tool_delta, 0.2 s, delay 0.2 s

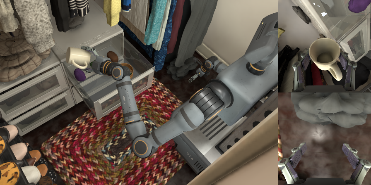R 471 1323 966, -19 97 17, 75 3 66, 106. L -217 871 732, -82 21 53, -22 75 -63, 77. Camera 1378, 5 85 53, 100 -6 0

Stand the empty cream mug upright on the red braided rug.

R500500500500500500500 L403553535498488447470
